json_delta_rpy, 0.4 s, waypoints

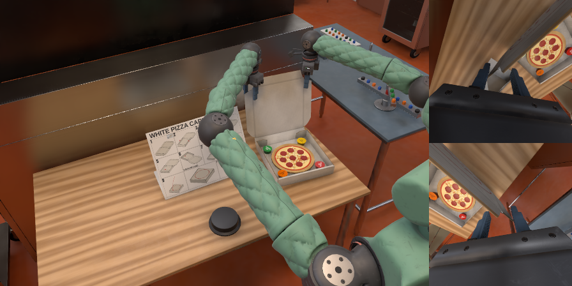R 1022 -98 1098, 0 0 -100, 88 -47 0, 45. L 1007 180 1094, 0 0 -100, -84 -54 0, 45. Base. Camera -331 587 2023, 75 -12 -65, -22 -97 -6

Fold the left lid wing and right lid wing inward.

{"right": {"position": {"x": -37.5, "y": -4.9, "z": 3.9}, "rotation": {"roll": -1.5, "pitch": 4.2, "yaw": -14.7}, "grip": 0.00}, "left": {"position": {"x": -24.1, "y": -0.8, "z": 3.1}, "rotation": {"roll": 1.0, "pitch": 3.6, "yaw": 11.7}, "grip": 0.01}, "base": {"forward": -0.1, "left": -0.1, "turn_left": 0.0}}
